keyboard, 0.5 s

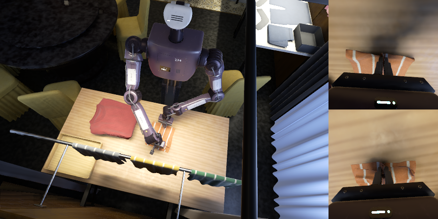R 8 1444 416, 2 100 6, -95 0 33, 8. L 64 1443 578, -6 98 -16, 95 0 -32, 4. Base. Camera 2265, 4 89 45, 100 -4 0

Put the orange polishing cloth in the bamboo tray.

R> a1 r36 w2 k2 l2 x2 L> d1 r35 k1 e1 x4
